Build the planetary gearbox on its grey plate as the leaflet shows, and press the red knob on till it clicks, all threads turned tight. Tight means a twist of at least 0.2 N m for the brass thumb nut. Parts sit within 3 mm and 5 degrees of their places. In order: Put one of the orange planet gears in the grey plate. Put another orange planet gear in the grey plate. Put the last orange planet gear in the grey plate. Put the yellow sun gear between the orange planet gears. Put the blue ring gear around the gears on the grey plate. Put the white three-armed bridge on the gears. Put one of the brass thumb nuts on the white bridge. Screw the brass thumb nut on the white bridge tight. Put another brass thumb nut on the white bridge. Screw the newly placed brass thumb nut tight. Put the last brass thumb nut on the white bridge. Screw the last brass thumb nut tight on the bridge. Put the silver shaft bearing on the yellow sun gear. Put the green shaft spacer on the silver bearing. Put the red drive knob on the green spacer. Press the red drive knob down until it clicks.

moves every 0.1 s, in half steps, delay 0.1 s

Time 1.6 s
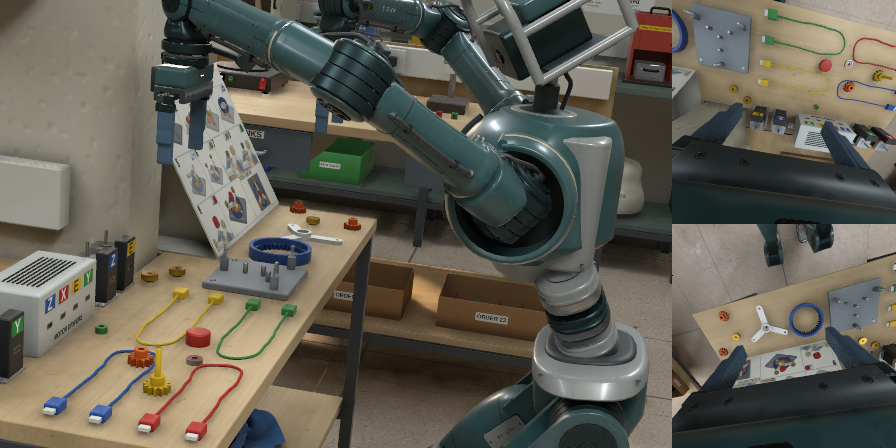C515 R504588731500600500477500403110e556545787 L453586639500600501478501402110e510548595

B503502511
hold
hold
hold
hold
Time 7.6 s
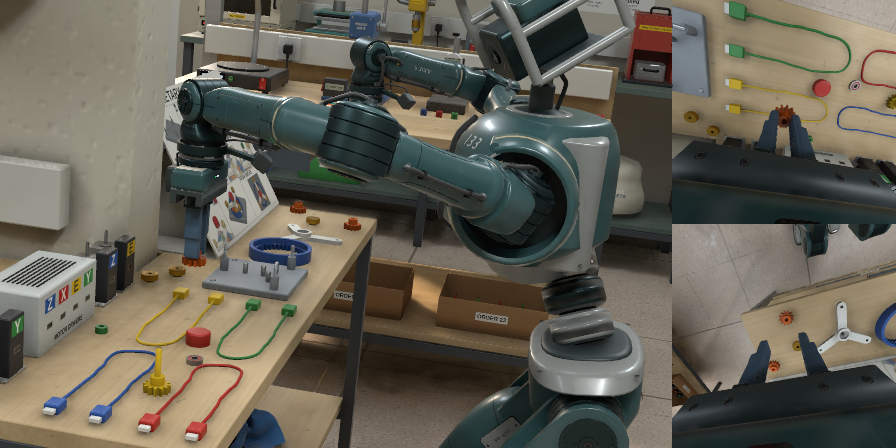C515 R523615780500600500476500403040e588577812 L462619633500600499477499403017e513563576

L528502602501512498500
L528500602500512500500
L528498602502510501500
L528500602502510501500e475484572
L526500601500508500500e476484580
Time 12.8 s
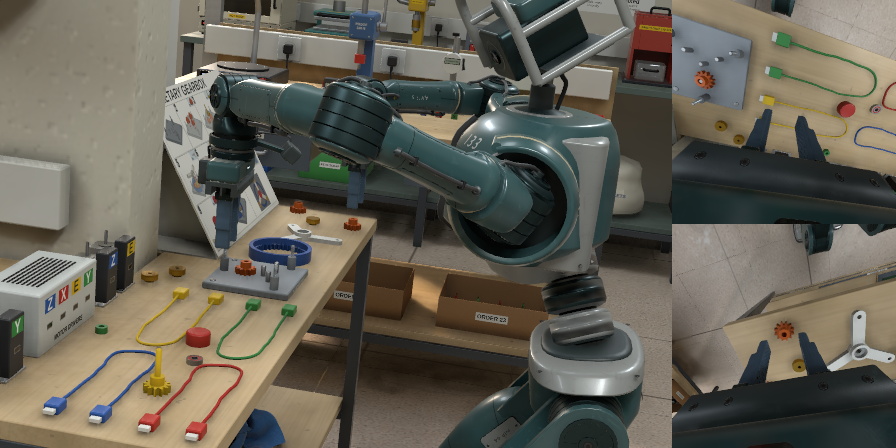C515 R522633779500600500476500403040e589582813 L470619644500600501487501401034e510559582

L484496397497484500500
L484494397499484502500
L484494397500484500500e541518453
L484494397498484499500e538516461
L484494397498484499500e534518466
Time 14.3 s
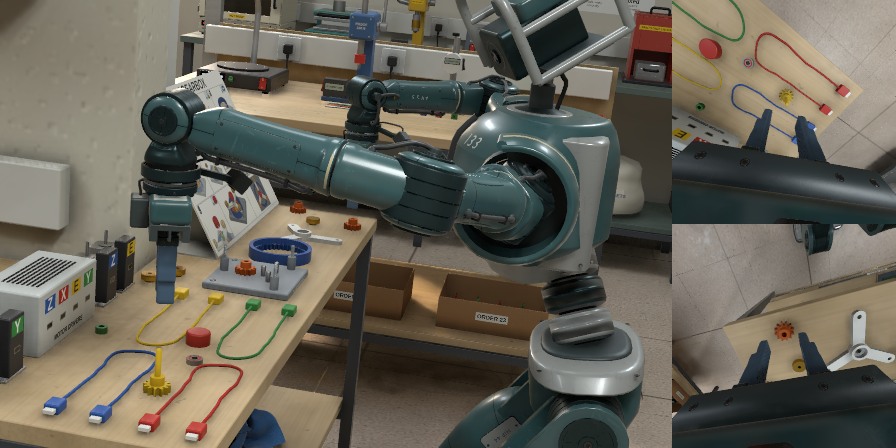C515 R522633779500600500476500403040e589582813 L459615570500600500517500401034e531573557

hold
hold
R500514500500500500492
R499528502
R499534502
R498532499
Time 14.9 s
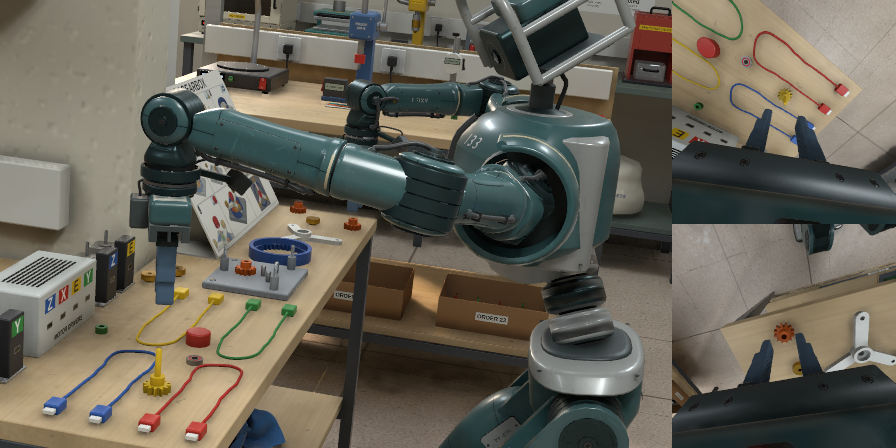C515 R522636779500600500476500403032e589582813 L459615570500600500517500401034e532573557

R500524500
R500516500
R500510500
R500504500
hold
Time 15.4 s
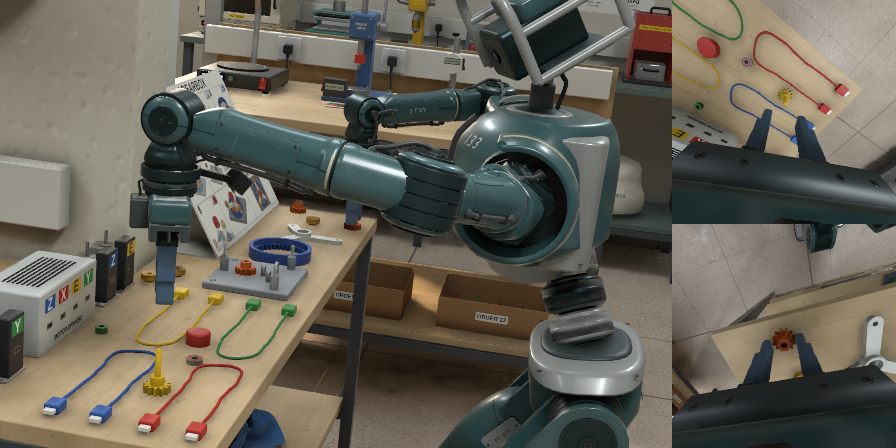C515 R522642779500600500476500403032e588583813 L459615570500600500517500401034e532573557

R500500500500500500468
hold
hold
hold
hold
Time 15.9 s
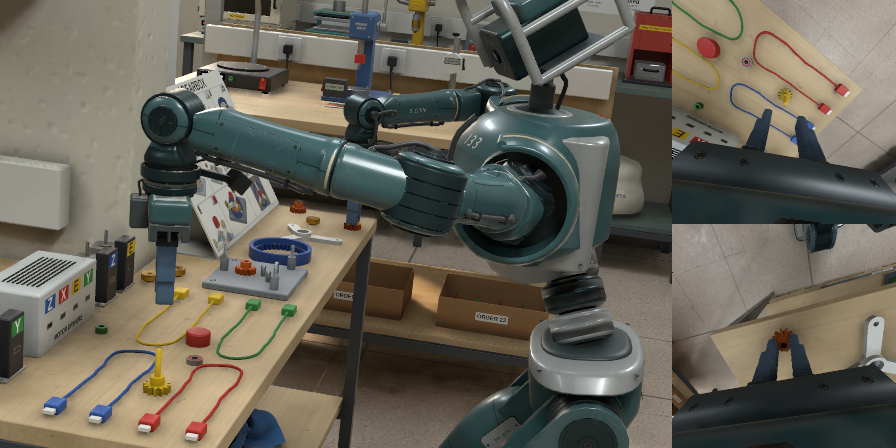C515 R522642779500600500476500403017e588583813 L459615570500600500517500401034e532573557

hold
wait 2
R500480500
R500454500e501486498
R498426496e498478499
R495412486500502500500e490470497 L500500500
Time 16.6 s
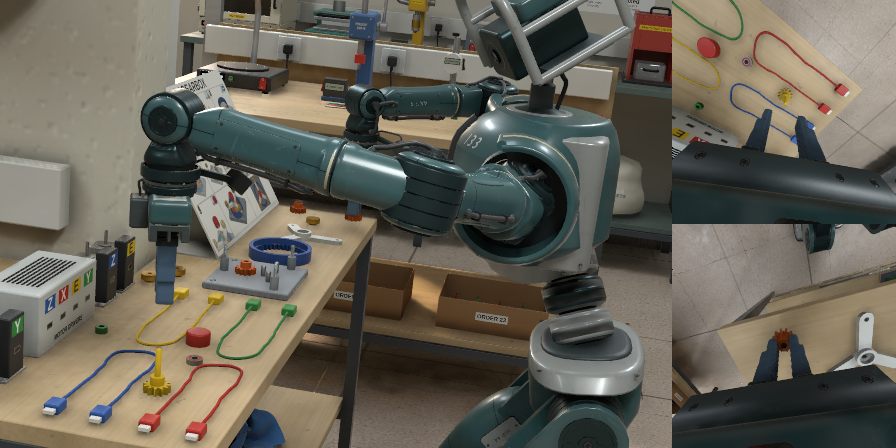C515 R522633779500600500476500403016e588581813 L459615570500600500517500401034e532573557

R488422460500506500500e463464492
R476442433500508500500e443450486
R469470413500510500500e427446480
R467490404500510500500
R467500399498508499500
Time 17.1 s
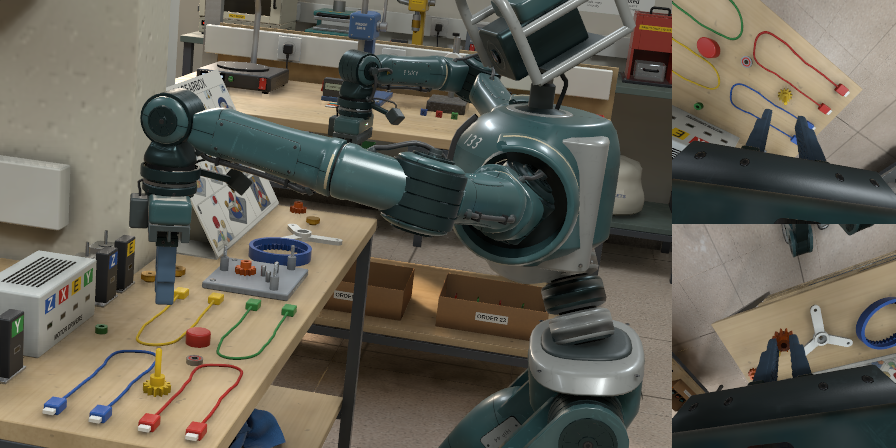C515 R517620763500600501470501405016e578571810 L459615570500600500517500401034e531573557

R465502400497508500500
R464502399497508500500
R465502400499508502500e417464444
R465502400499510502500e422466438
R465500400499510502500e425470430 L500500500
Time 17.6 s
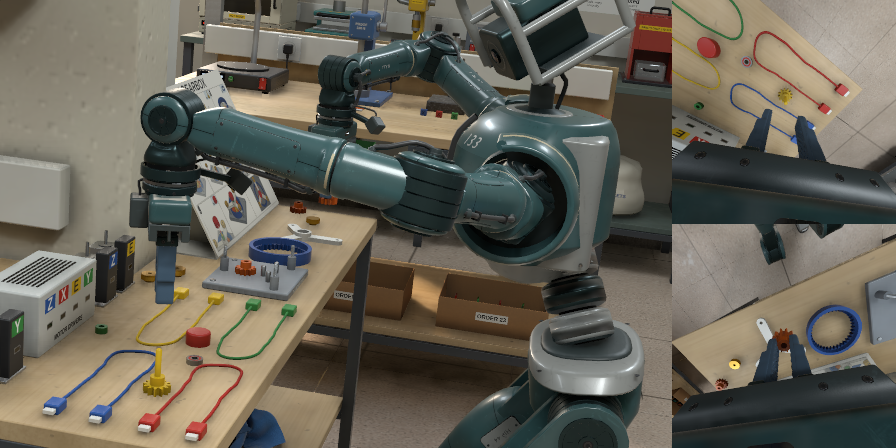C515 R507620736500600501462501407016e554560798 L459615570500600500517500401034e531573557

R467500402497508500500e431480429
R465500400500508500500e431482422
R465500400500508500500e436488419
R465500400499508502500e445492415
R465502400499510502500e451496412 Le502494501
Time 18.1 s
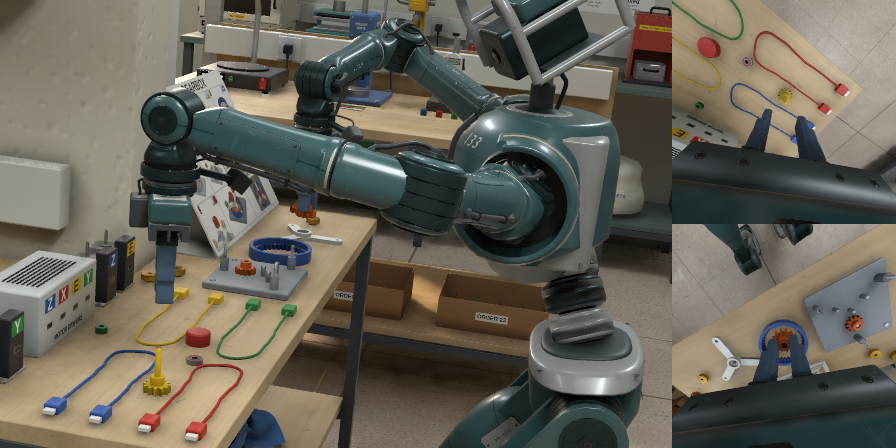C515 R498620709500600501455501411016e534554776 L459615570500600500517500401034e531573557

R467500402499510502500e457498412
R467500402e461502410
R466504403499504502500e467508409
R467518412e470520411
R475534428e476528429
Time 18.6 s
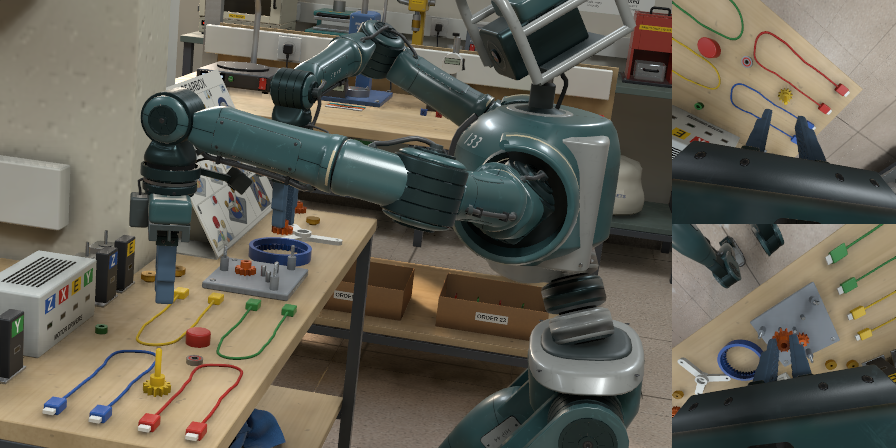C515 R489621683500600501449500414016e523555751 L459615570500600500517500401034e532572557

R484548458e483528457
R495552486e488524486
R499538502e493516500
R500520503
hold
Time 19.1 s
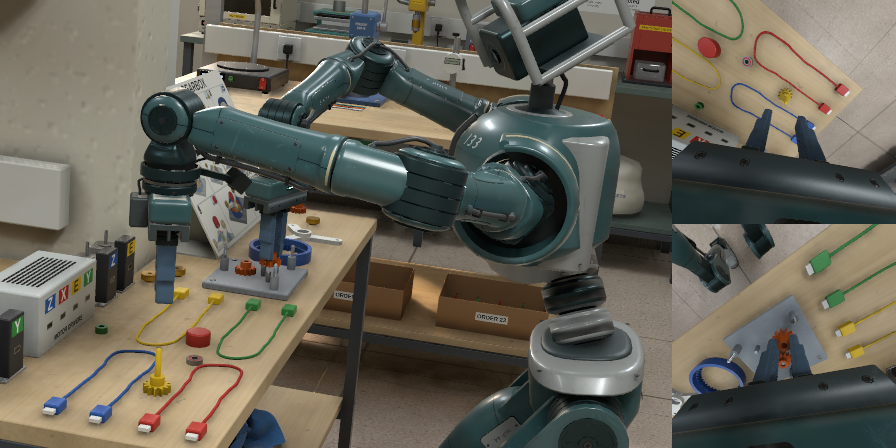C515 R486631675499600500449500414016e519561741 L459615570500600500517500401034e532572557

R500502500
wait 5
R499502504
R497502508498502499500
R497502508
R499502504501502498500
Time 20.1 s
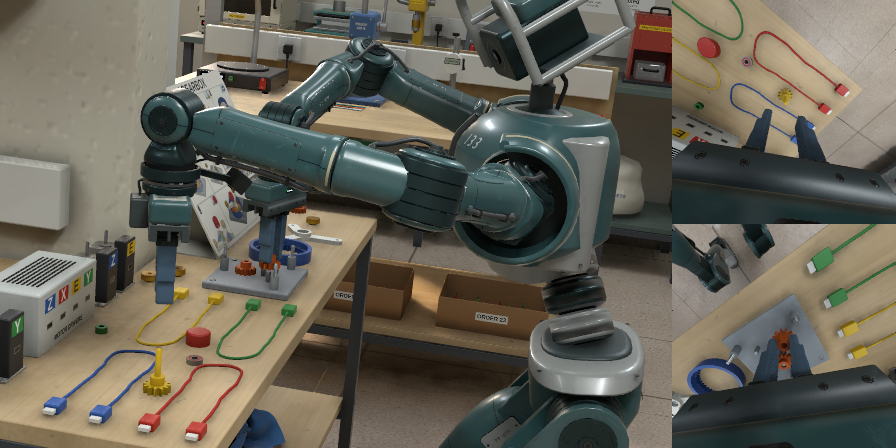C515 R486632676500600500448499415016e518562742 L459615570500600500517500401034e532572557

R500502503
hold
hold
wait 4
R500502500499498502500
R501508498
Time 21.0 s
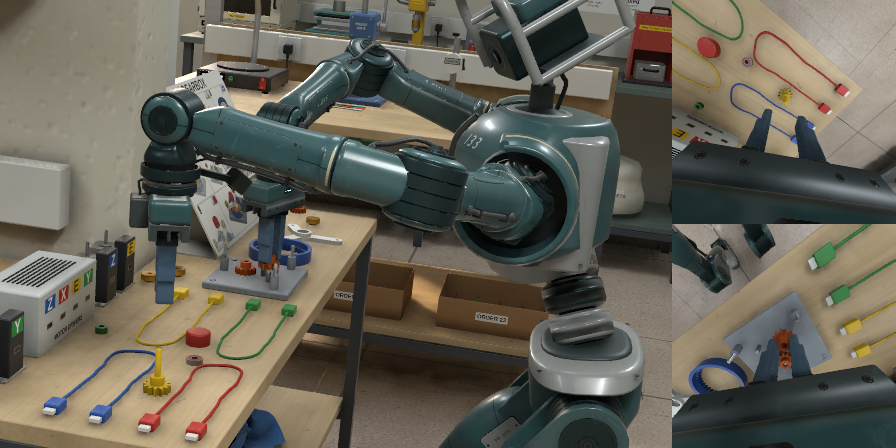C515 R486633677500600500448500415016e518562742 L459615570500600500517500401034e532572557

R501514498
R500516500
R500516500
R500518500
R500518500
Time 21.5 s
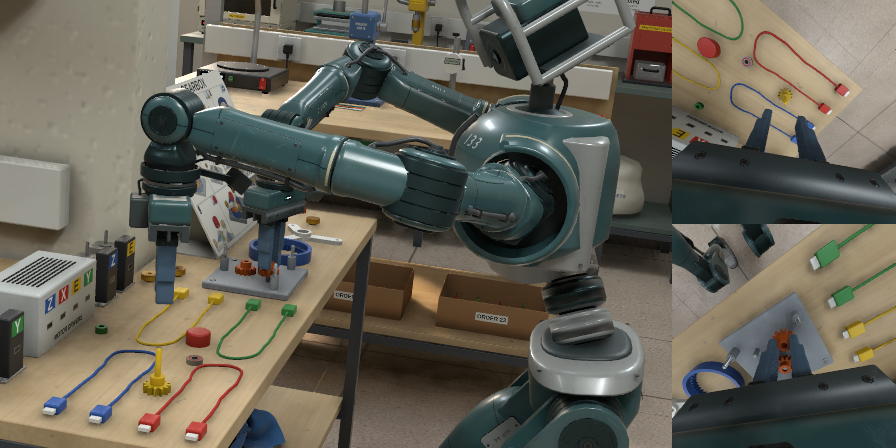C515 R486636677500600500448500414016e518564742 L459615570500600500517500401034e532572557

R500516500
R500510500
hold
hold
R500502500500500500510
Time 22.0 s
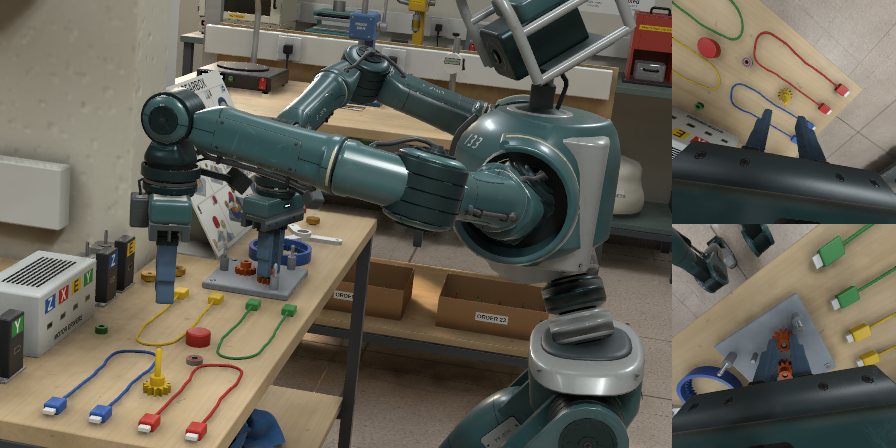C515 R486639677500600500448500415016e517565742 L459615570500600500517500401034e532572557

R500500500
hold
hold
hold
hold
R500478500
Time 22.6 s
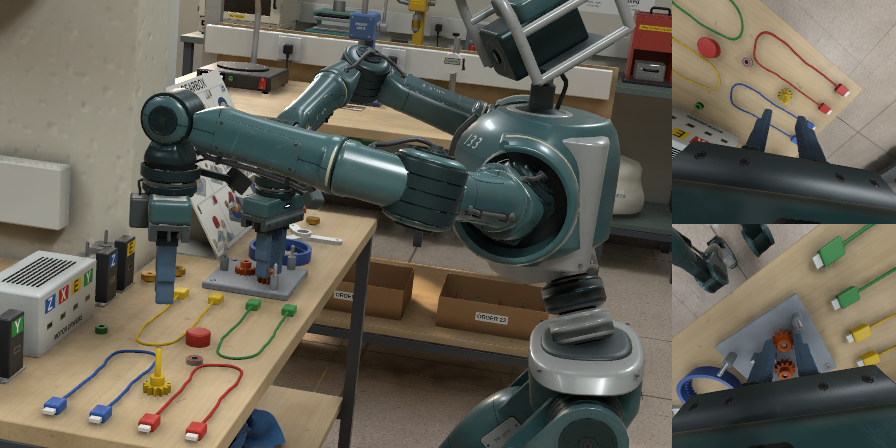C515 R486639676500600500448500414026e517565742 L459615570500600500517500401034e532572557

R500454503
R500430507500498500500
R501418516501496498514
R502438550501494498500e522466544
R507470583500494500500e524478574
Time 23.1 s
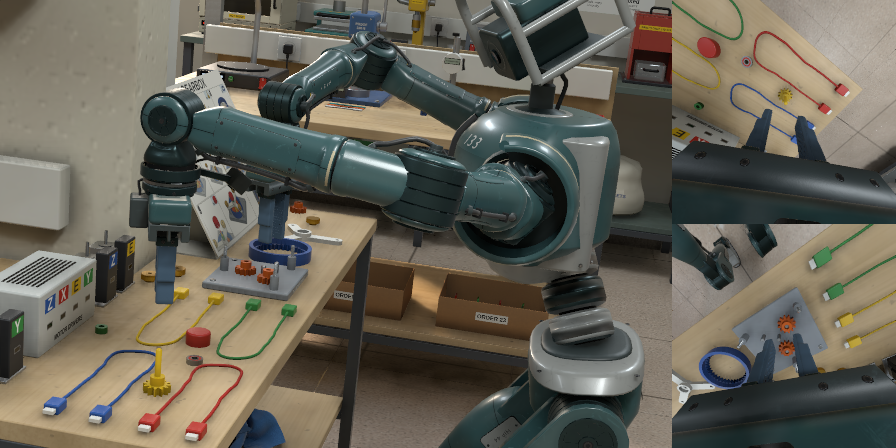C515 R486623679500600500450500413031e520559744 L459615570500600500517500401034e532572557

R508492602500494500500e527490589
R506502603500494500500e529500588
R506502603500492500500e534504587
R506502603501492498500e538506582
R507502606501494498500e543508578
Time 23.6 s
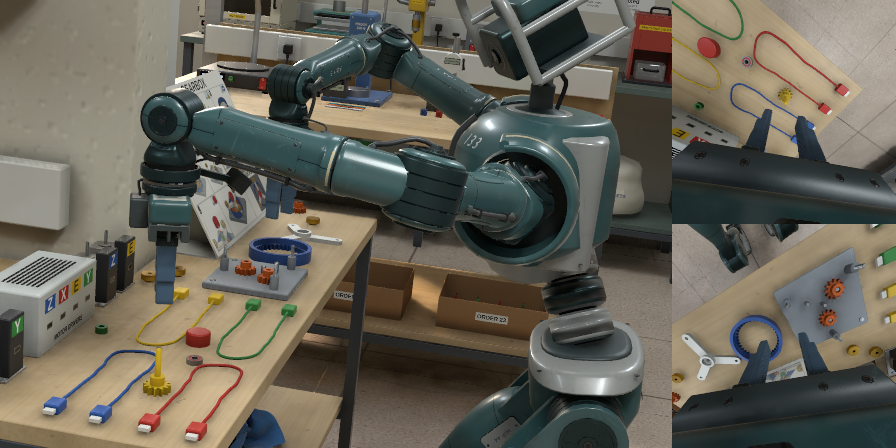C515 R488621706500600499456499410040e527556766 L459615570500600500517500401034e532572557

R508502604500494500500
R508502604500494500500
R508502604503494500500
R508504602503492500500
R506502603501492498500e553514553
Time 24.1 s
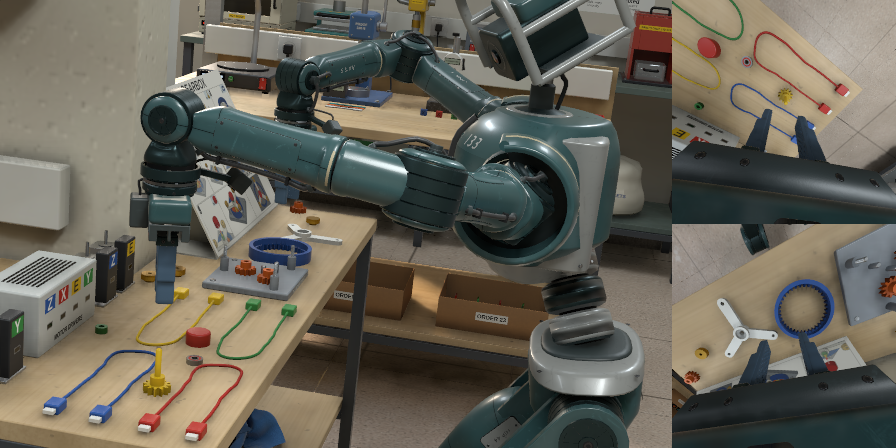C515 R490622735500600500461500408040e540560787 L459615570500600500517500401034e532572557

R506502603500494500500e555512547
R506502603500494500500
R508502602503494500500
R508502604503494500500
R508502604500494500500
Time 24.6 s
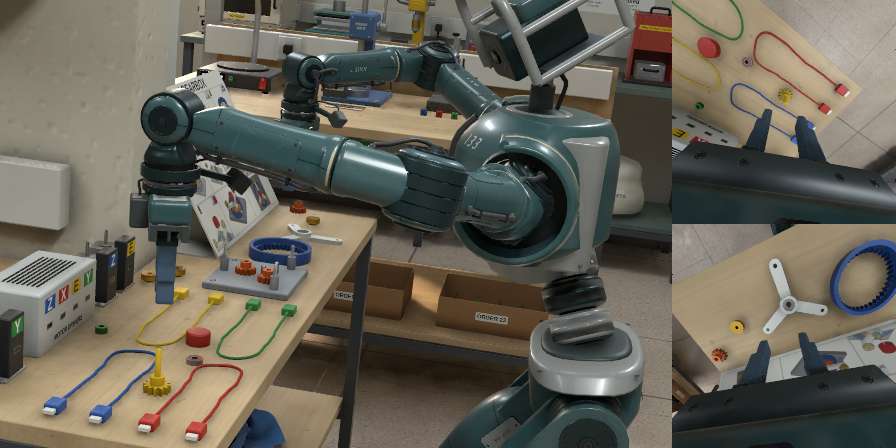C515 R492622762500600500467500405040e555565800 L459615570500600500517500401034e532572557

R508502604500494500500
R506502603503492500500e538512519
R506504603503492500500e533510516
R507510599e527514513
R508524592e521518511
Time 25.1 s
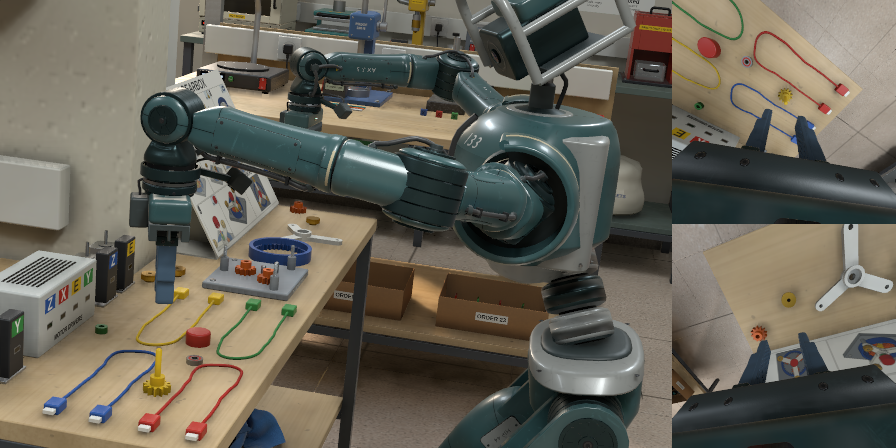C515 R494623790500600500474500404040e566570807 L459615570500600500517500401034e532572557

R504536561
R502542530
R500534510
R499520502
R500510500
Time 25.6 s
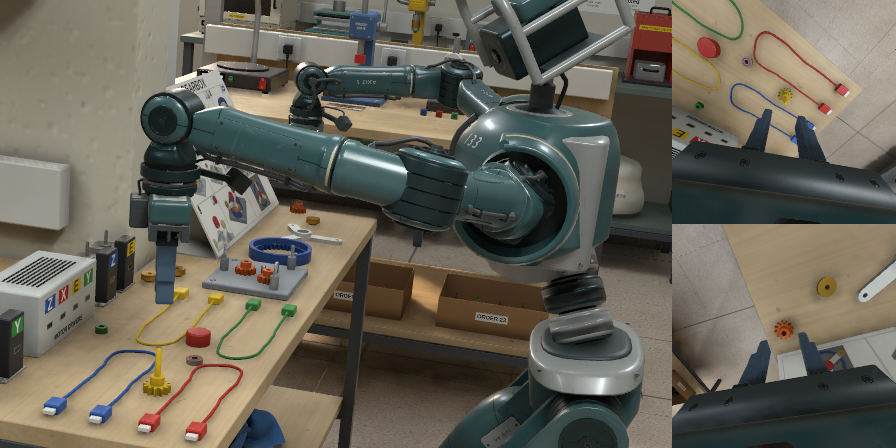C515 R495632802500600500474500404040e569575809 L459615570500600500517500401034e532572557

hold
hold
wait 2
R500512500500500500492
R500526500
R500534500
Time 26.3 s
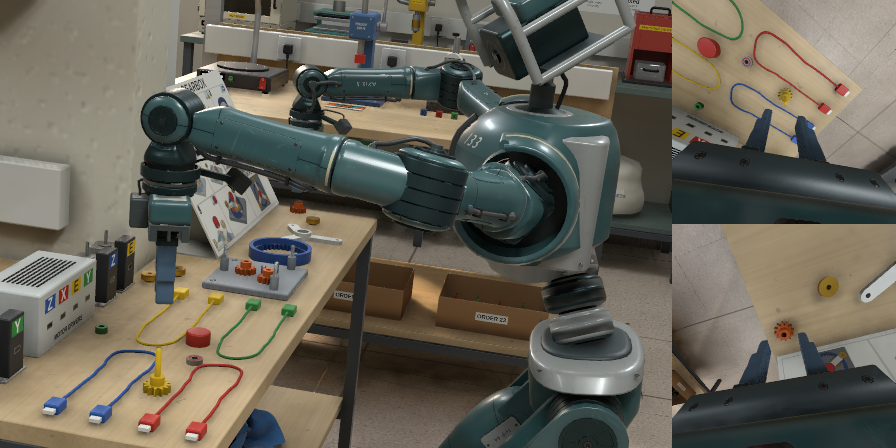C515 R495635802500600500474500404032e569576809 L459615570500600500517500401034e532572557

R499532502
R500524500
R500516500
R500508500
R500504500
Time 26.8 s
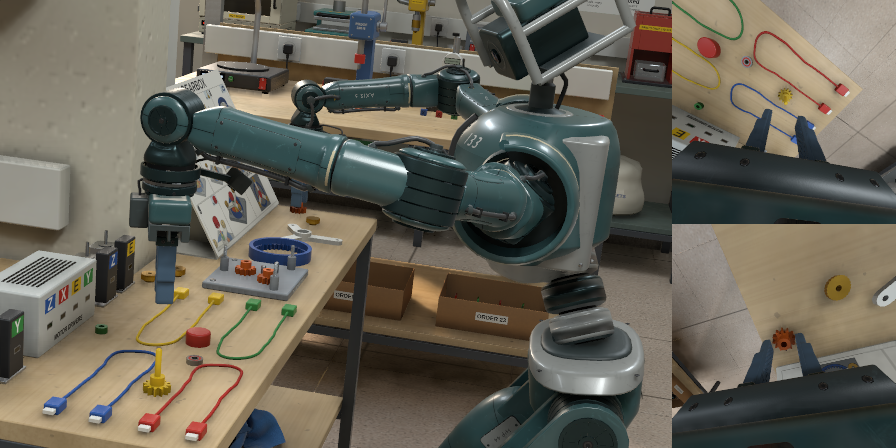C515 R495641802500600500474500404032e569578809 L459615570500600500517500401034e532572557

hold
R500500500500500500468
hold
hold
hold
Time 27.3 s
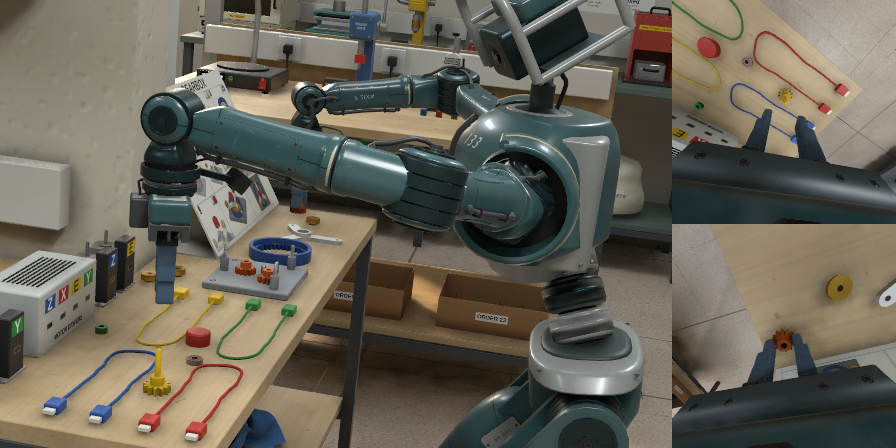C515 R495641802500600500473500404021e569578809 L459615570500600500517500401034e532572557

hold
hold
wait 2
R500478500
R500454500
R499424494500498500500
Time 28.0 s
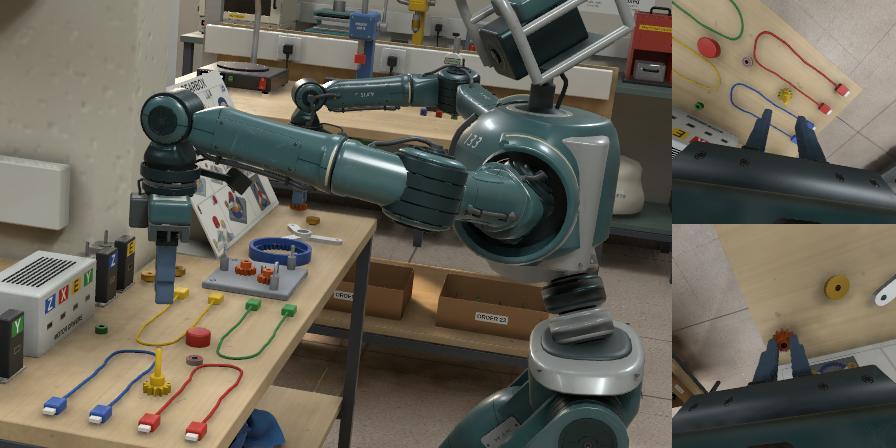C515 R495638802500600500473500404017e569577809 L459615570500600500517500401034e532572557

R499410484500496500500e498468493
R496420456500494500500e490466490
R496444424500490500500e484472488
R494472402500490500500e475478486
R495492398498490499500e469482484
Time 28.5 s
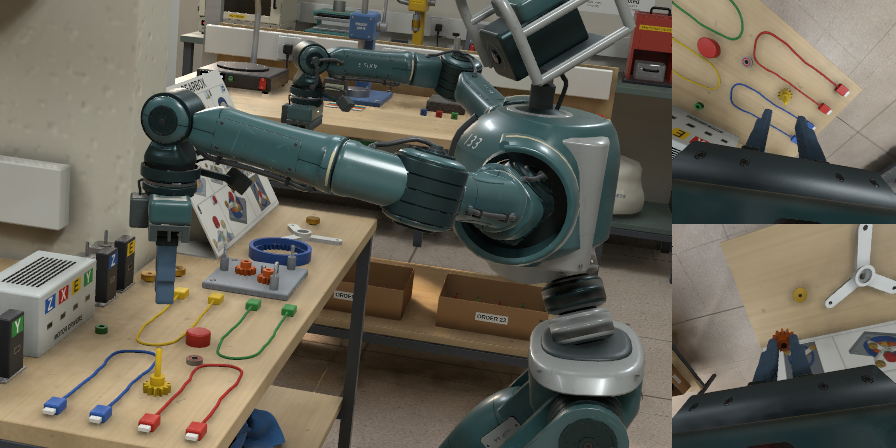C515 R494620790499600501479501402017e568570807 L459615570500600500517500401034e532572557

R494500392498488499500e463484482
R493502391498490499500e459484478
R493502391499490502500e455482473
R494502392499490502500e453482469
R494500392498488499500e448480463
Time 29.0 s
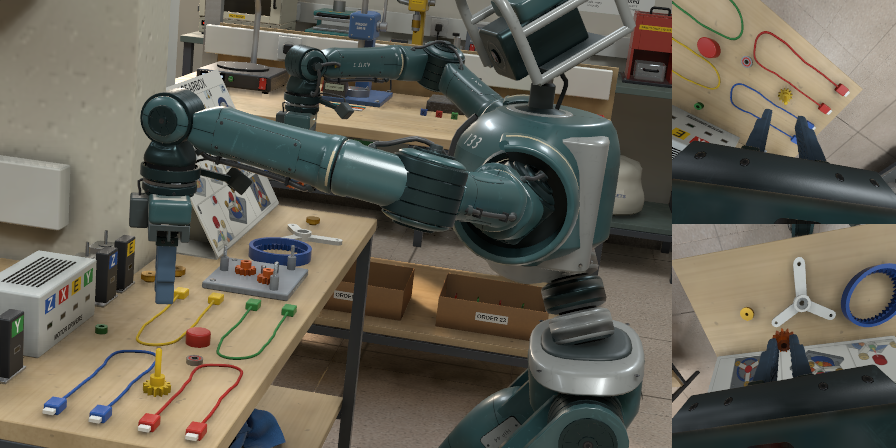C515 R493619761500600501489501401017e557565801 L459615570500600500517500401034e532572557

R493500394498490499500e444482457
R494500392500490500500e444482452
R496500394499490502500e447482447
R496500394497488500500e447484441
R494500392498488499500
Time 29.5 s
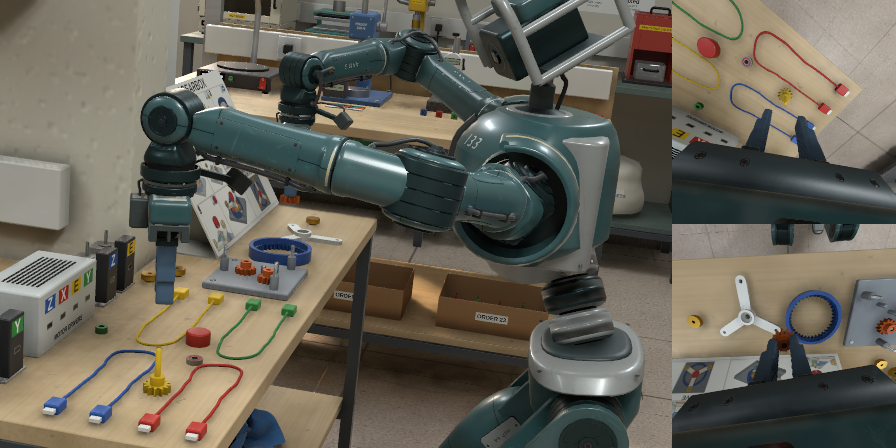C515 R491619729500600500500500400017e540559785 L459615570500600500517500401034e532572557

R493500394500490500500
R492500396499492502500
R493500394499492502500e456490423
R496502394500494500500e460490417
R497518402e464502422
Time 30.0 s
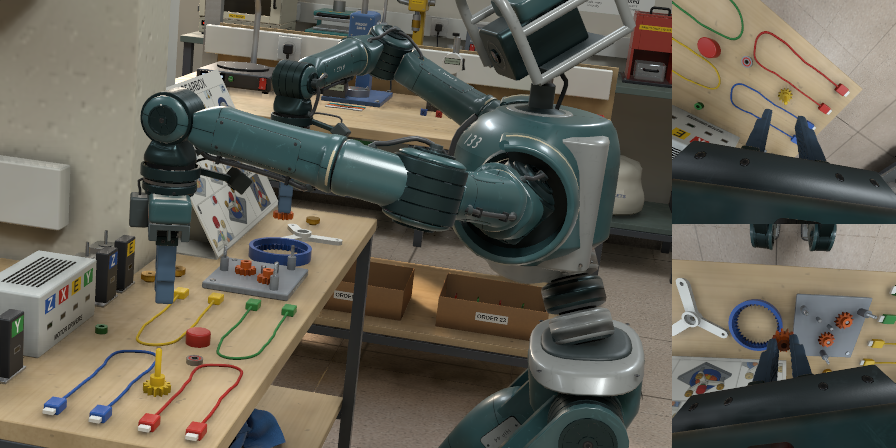C515 R489620700500600501508501400017e526557764 L459615570500600500517500401034e532572557

R495536418497498500500e469516436
R497548452
R498550486
R500540500
R499522502
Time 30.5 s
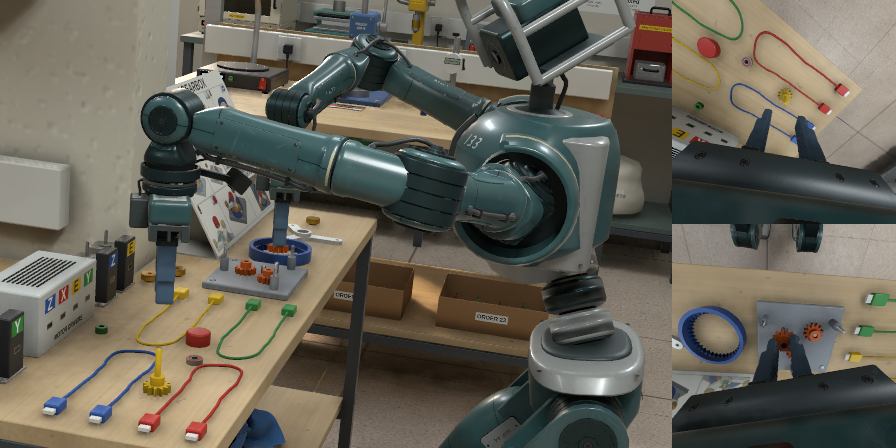C515 R489630689500600500509500400017e521561755 L459615570500600500517500401034e532572557

R502510501
hold
hold
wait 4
R500504500500502500500
R497508500500504500500
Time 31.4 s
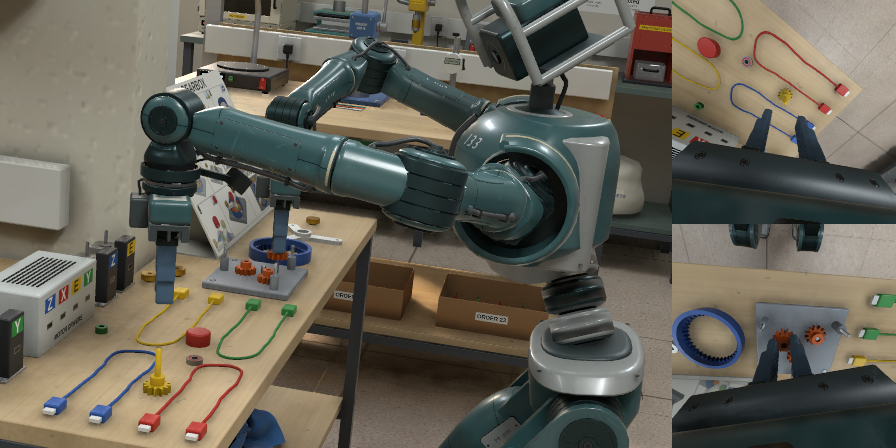C515 R489632689500600500508500400017e521563755 L459615570500600500517500401034e532572557

R500514500
R500516500
R500518500
R500518500
R500518500
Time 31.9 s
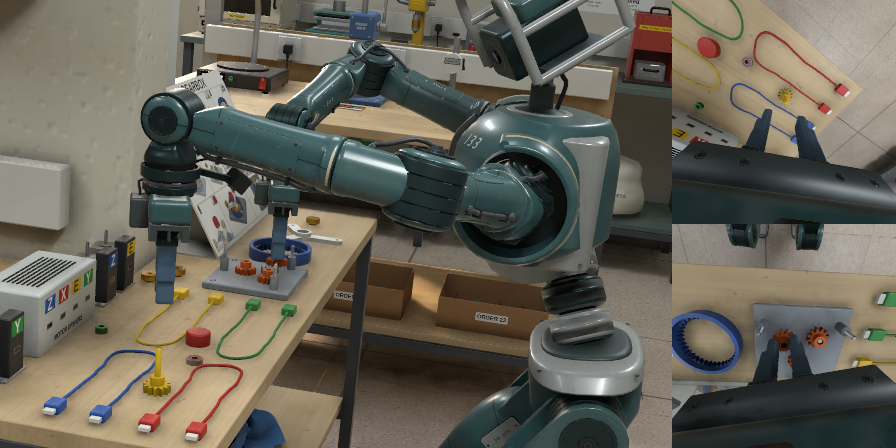C515 R489635689500600500507500400017e520564755 L459615570500600500517500401034e532572557

R500516500
R500510500
hold
hold
R500502500500500500510
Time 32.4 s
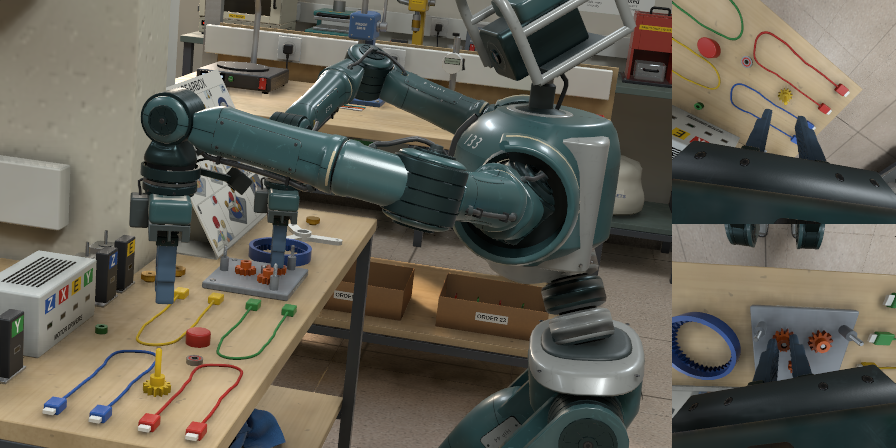C515 R489638689500600500507500400017e519566755 L459615570500600500517500401034e532572557

R500500500500500500509
hold
hold
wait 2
R500480500 L498522499
R499458502 L500544497
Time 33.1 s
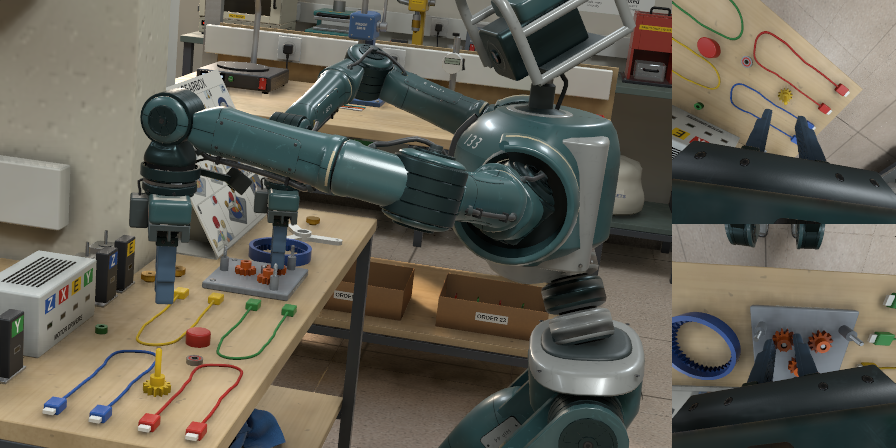C515 R489638689500600500507500400026e519566755 L459615570500600500517500401034e532572557

R498432503 L498556496
R500418513501496498508e518460509 L498554496
R499432544501492498500e526466535 L498538499
R500460576500492500500 L500520500
R500478596500490500500 L502508501
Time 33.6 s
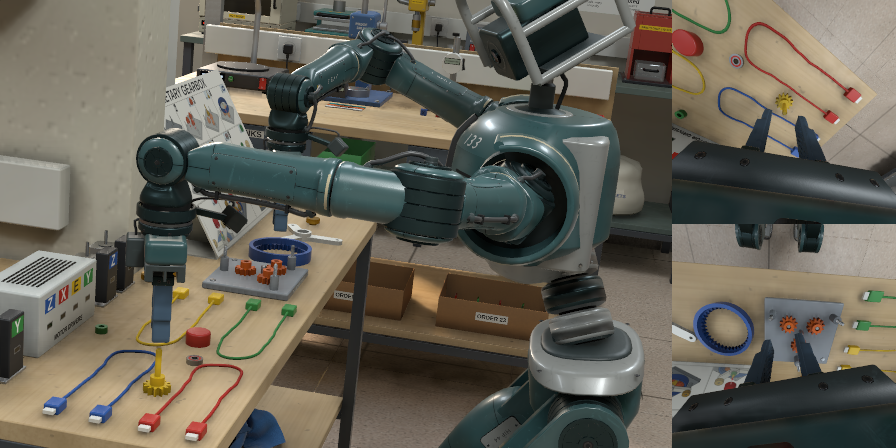C515 R488622693500600500510500400034e523558759 L458627569500600500517500401034e532576556

R499488600500490500500
R498492602500490500500
R499492600501490498500e543504566 L498500499
R499490600503490500500
R499490600502492501500 L500500500
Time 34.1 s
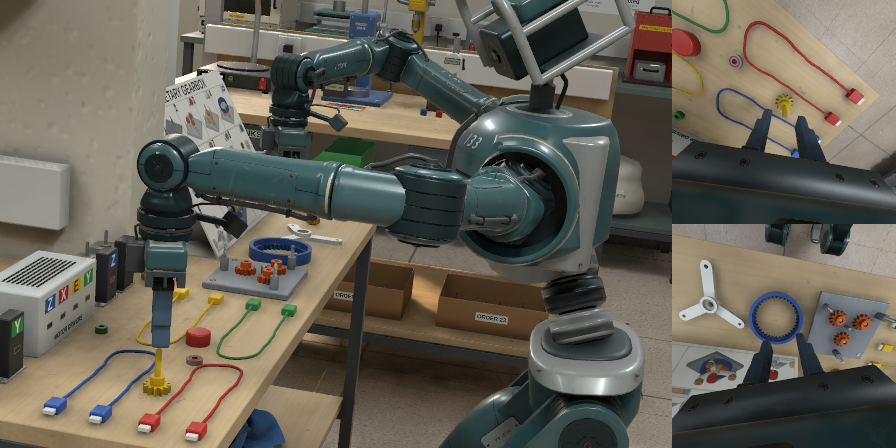C515 R488618720500600499519499402034e534559779 L458628569500600500517500402034e532576556

R499492600500492500500
R499492600501492498500
R498490592503494500500e542506537
R499492580502496501500
R501494558
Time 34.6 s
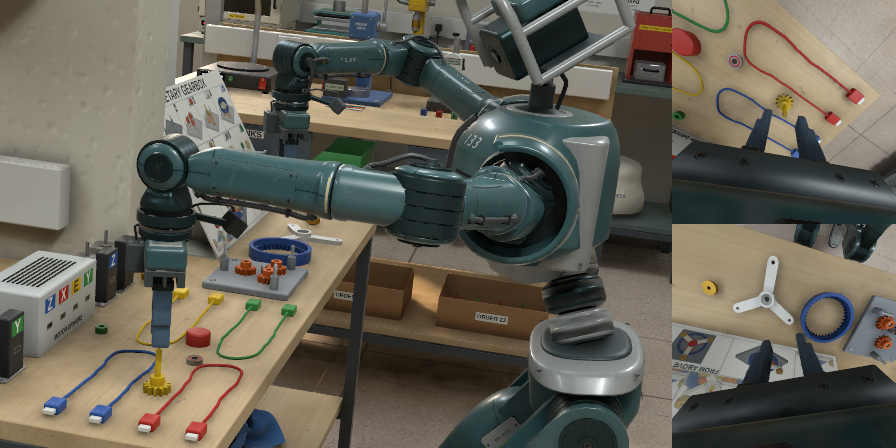C515 R488615746500600500526500403034e546562793 L458628569500600500517500401034e532576556

R501498538
R499498517
hold
hold
hold
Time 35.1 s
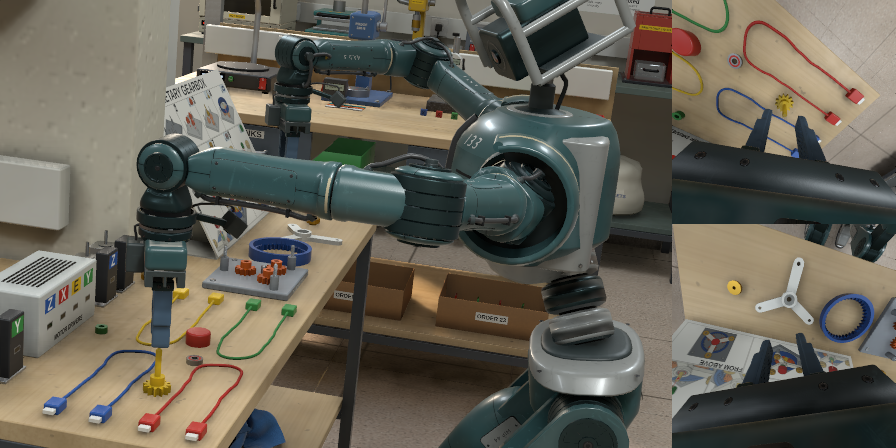C515 R488614755500600500527500404034e550564797 L458628569500600500517500402034e532576556

L500516500500500500488
L500532500
L500540497
L500538497
L500528500
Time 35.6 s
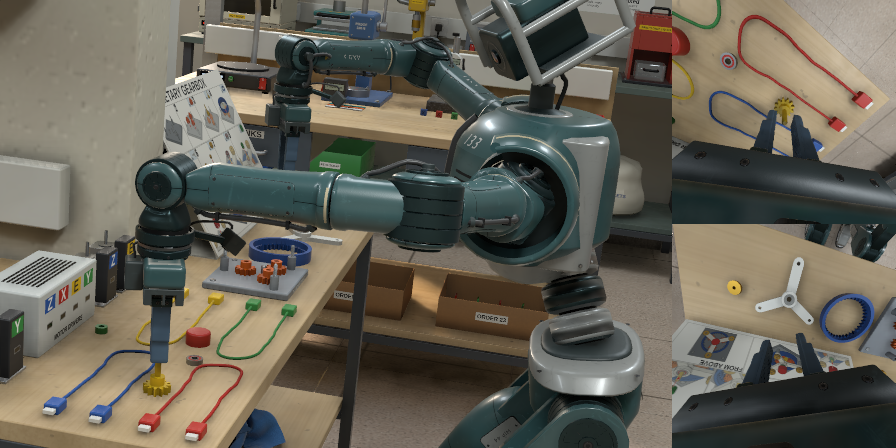C515 R488614755499600500527500404034e550564797 L458635569500600500517500402022e532578556

L500516500
L500508500
L500504500
L500502500
L500502500500500500478
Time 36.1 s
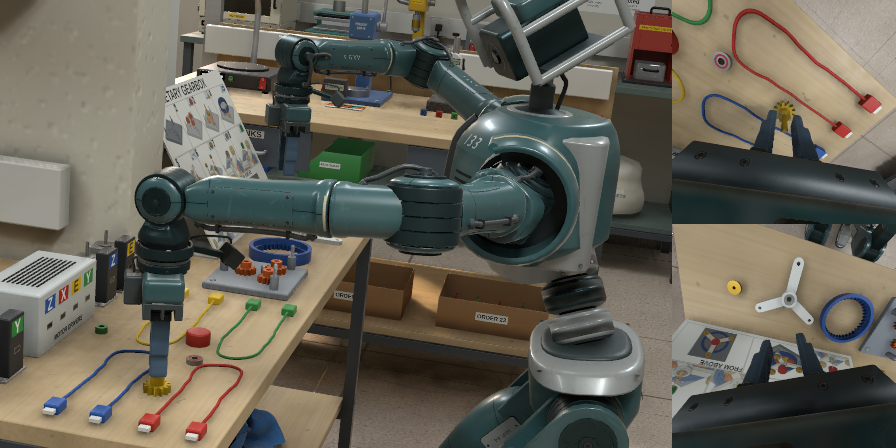C515 R488614755499600500527500404034e550564797 L458638569500600500517500402022e532579556

hold
hold
hold
hold
hold
L500476500
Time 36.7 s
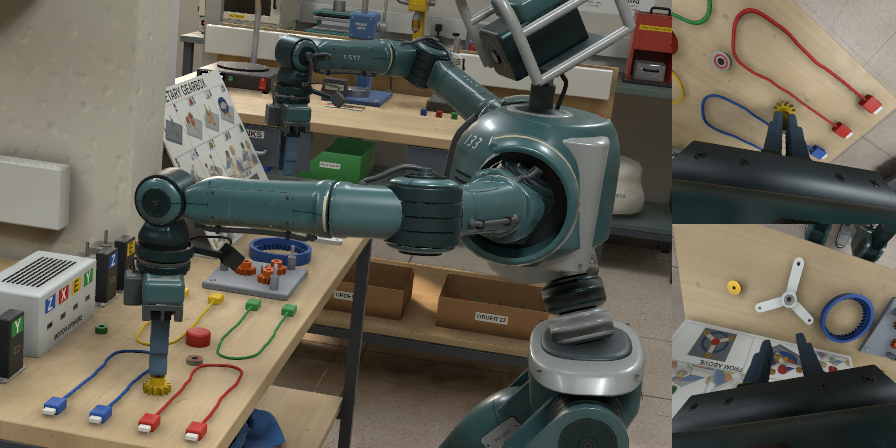C515 R488614755499600500527500404034e550564797 L458638569500600500517500402007e532579556

L500450500
L501422506
L502406517500502500500
L511418549500504500500
L518446579500504500500
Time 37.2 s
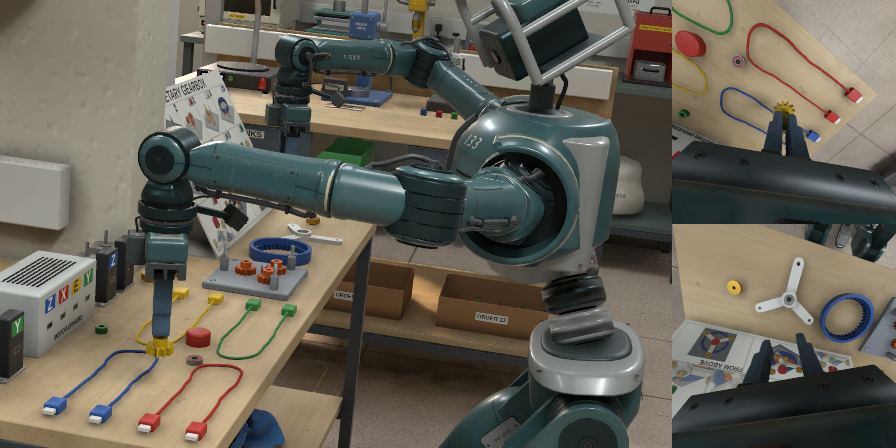C515 R488614755500600500527500404034e550564797 L458623571500600500517500401006e532576556

L521474597500504500500
L524492607500506500500
L524502607501506498500
L524502609503506500500
L524500609503506500500e472476527
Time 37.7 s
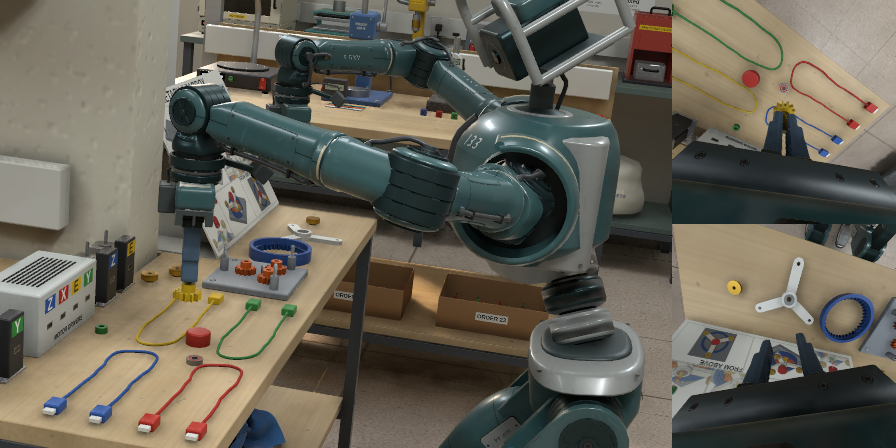C515 R488614755500600500527500404034e550564797 L464616596500600499512499401006e529572559

L526500608500506500500e467472533
L523500608500504500500e464472538
L524502607503504500500e462472544
L524500607503506500500
L524500607500506500500
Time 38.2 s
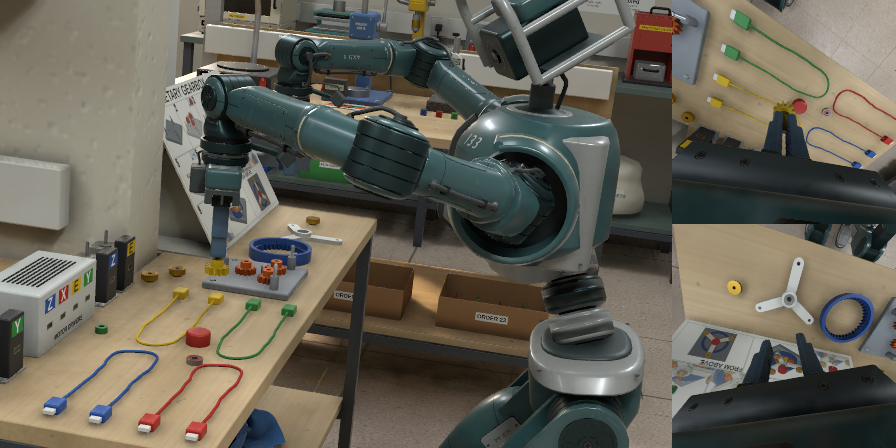C515 R488614755499600500527500404034e550564797 L471616625500600500507500400006e520565568

L524500607500506500500
L524500607502506501500e460474568
L524500609503506500500e463472575
L523498608
L524500607500504500500
